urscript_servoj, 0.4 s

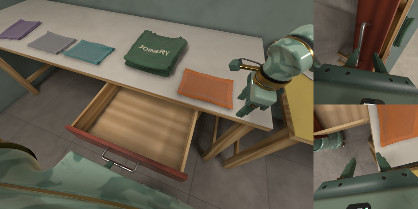R joints 111 35 -106 107 -115 91 -46, 490 -141 949, 9 0 -100, 100 0 9, 60. L joints -28 54 -65 126 -58 -85 43, 167 230 746, 87 0 -50, 50 -1 87, 44. Torso joints 285. Base. Head 22 55. Camera 153 27 1309, 53 21 -82, 37 -93 0
servoj([1.9382, 0.6075, -1.8503, 1.8618, -2.0141, 1.5941, -0.8105]) # right
rq_move(117) # right
servoj([-0.4885, 0.9495, -1.1344, 2.1915, -1.0070, -1.4893, 0.7460]) # left
rq_move(153) # left
set_torso([0.285])
set_base([0.000, 0.000, 0.0000])
set_head([0.3827, 0.9612])

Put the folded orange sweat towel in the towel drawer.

servoj([1.8773, 0.5871, -1.8493, 1.7998, -2.0170, 1.5848, -0.8453]) # right
servoj([-0.6565, 0.8760, -0.9204, 2.1804, -1.0865, -1.3020, 0.6462]) # left
set_torso([0.326])
set_base([0.000, 0.000, 0.0001])
set_head([0.3810, 0.9611])
